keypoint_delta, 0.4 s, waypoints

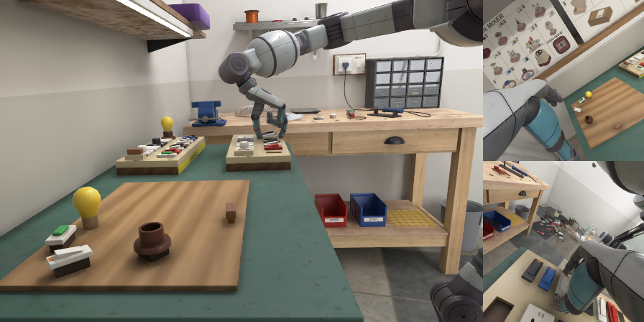R 93 198 1160, 0 100 1, 100 0 -4, 34, tips 21 21 153, 22 93 154, 9 56 79. L 4 -151 419, 0 100 0, 100 0 -7, 119, tips 22 14 152, 30 -130 154, 6 -130 154. Base. Camera 261, -1 24 97, 100 4 0

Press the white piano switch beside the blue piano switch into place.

R499471500484499501510501499t500490500i500511500m500498510 L500500500 B500500500
